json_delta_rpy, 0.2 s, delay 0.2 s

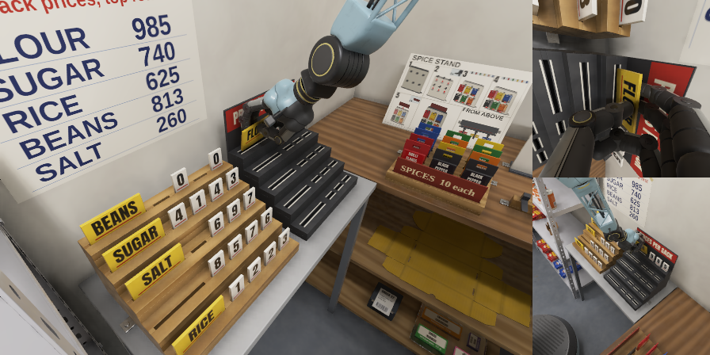R 708 -413 1014, 63 -23 -74, 72 -18 67, 0, tips 0 7 165, 30 32 179, 0 29 180, -30 -25 119. Camera 456 196 1364, 29 -74 -61, -93 -37 1

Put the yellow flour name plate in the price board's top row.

{"arm": {"position": {"x": 3.1, "y": -0.9, "z": -2.5}, "rotation": {"roll": 0.4, "pitch": 1.6, "yaw": 0.0}}}
